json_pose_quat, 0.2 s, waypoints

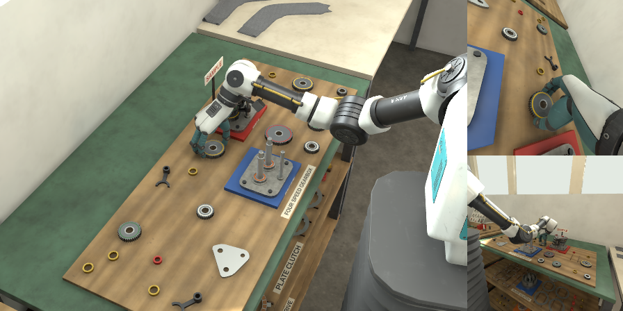R 573 -345 26, 0 0 -100, 70 72 1, 59, tips 15 10 124, 24 84 125, 6 84 125, -10 40 60, -21 39 55. Camera 298 713 1074, 14 -70 -70, -98 -21 1
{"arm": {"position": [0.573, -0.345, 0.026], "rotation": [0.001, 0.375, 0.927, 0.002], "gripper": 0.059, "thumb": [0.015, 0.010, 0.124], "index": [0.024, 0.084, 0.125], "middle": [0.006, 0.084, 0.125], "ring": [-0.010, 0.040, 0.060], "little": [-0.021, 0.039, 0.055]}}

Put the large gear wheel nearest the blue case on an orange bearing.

{"arm": {"position": [0.573, -0.344, 0.026], "rotation": [0.003, 0.375, 0.927, 0.005], "gripper": 0.045, "thumb": [0.016, 0.029, 0.122], "index": [0.023, 0.075, 0.125], "middle": [0.006, 0.075, 0.123], "ring": [-0.009, 0.041, 0.057], "little": [-0.021, 0.040, 0.052]}}
